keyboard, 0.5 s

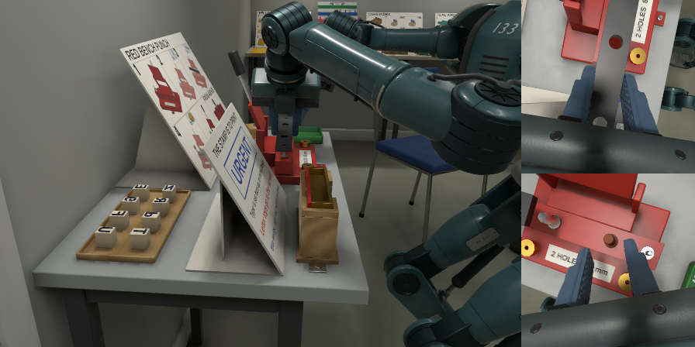R 79 236 934, -46 86 -22, -44 0 90, 32. L 47 218 755, 4 86 50, 100 0 -8, 27. Base. Camera 1126, 0 38 93, 100 -1 0

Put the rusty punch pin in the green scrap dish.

R> a14 f24 s5 L> x12
